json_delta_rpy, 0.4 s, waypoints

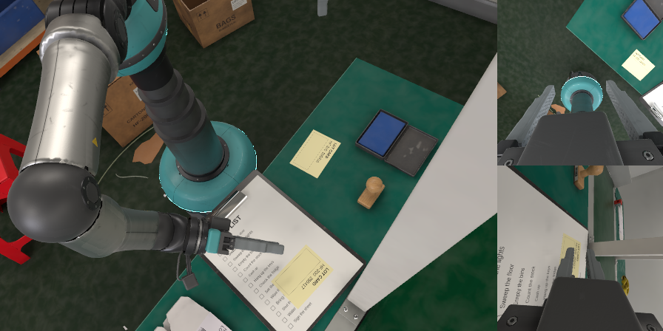R 233 -462 69, 87 -16 -46, 36 -44 82, 18. L 400 -23 256, 0 0 -100, 0 -100 0, 80. Camera 279 -644 787, -9 45 -89, 98 -11 -16

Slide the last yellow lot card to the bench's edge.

{"right": {"position": {"x": 11.4, "y": 16.7, "z": 7.7}, "rotation": {"roll": -1.4, "pitch": 1.1, "yaw": 1.0}, "grip": 0.50}, "left": {"position": {"x": 0.0, "y": 0.2, "z": 0.1}}}
